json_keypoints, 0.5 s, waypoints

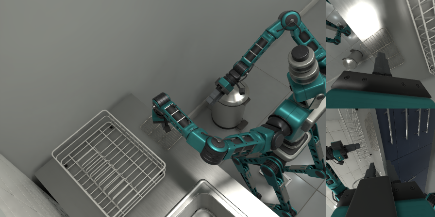R 376 209 94, 10 87 -48, -4 -48 -88, 33. L 434 458 108, -1 0 -100, 69 72 -1, 0. Camera -149 927 1462, 41 -33 -85, -71 -70 -7
{"right": {"points": [363.2, 104.2, 151.5, 376.6, 221.6, 117.5, 374.5, 196.1, 70.6]}, "left": {"points": [435.2, 458.7, 227.5, 441.4, 465.5, 107.5, 427.6, 451.0, 107.6]}}

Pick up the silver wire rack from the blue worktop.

{"right": {"points": [411.8, 182.5, -22.2, 432.2, 296.9, 18.1, 432.3, 303.1, -35.0]}, "left": {"points": [467.2, 473.4, 175.0, 475.4, 477.6, 54.9, 457.7, 468.3, 55.1]}}
